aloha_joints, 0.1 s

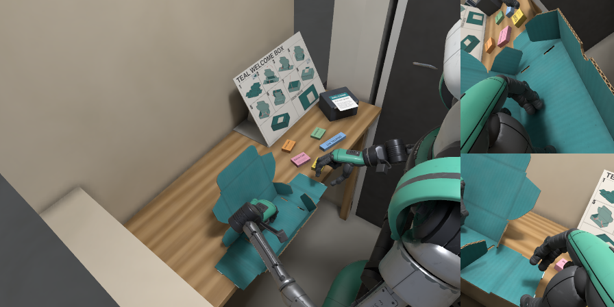R joints -36 32 -17 132 -21 -24 58, 327 -115 58, 38 36 -85, 91 0 41, 40, tips 15 19 124, 24 74 126, 6 74 125, -10 40 66, -21 39 60. L joints 20 35 -33 95 70 -68 -68, 426 122 18, 13 -1 -99, -1 100 -1, 51, tips 15 -14 124, 23 -79 125, 6 -80 126, -10 -40 66, -21 -39 60. Torso joints 331. Base. Camera 108 590 910, 47 -54 -70, -82 -55 -13
[0.354, 0.613, -0.574, 1.665, 1.214, -1.193, -1.184, 0.53, 0.015, -0.014, 0.124, 0.023, -0.079, 0.125, 0.006, -0.080, 0.126, -0.010, -0.040, 0.066, -0.021, -0.039, 0.060, -0.635, 0.555, -0.300, 2.296, -0.365, -0.421, 1.015, 0.42, 0.015, 0.019, 0.124, 0.024, 0.074, 0.126, 0.006, 0.074, 0.125, -0.010, 0.040, 0.066, -0.021, 0.039, 0.060, 0.331, 0.000, 0.000, 0.000]

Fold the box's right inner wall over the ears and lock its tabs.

[0.351, 0.606, -0.582, 1.643, 1.214, -1.187, -1.203, 0.52, 0.015, -0.016, 0.124, 0.026, -0.081, 0.126, 0.006, -0.079, 0.125, -0.010, -0.040, 0.066, -0.021, -0.039, 0.060, -0.688, 0.516, -0.268, 2.281, -0.418, -0.320, 1.028, 0.42, 0.015, 0.019, 0.124, 0.024, 0.074, 0.126, 0.006, 0.074, 0.125, -0.010, 0.040, 0.066, -0.022, 0.039, 0.060, 0.331, 0.000, 0.000, 0.000]
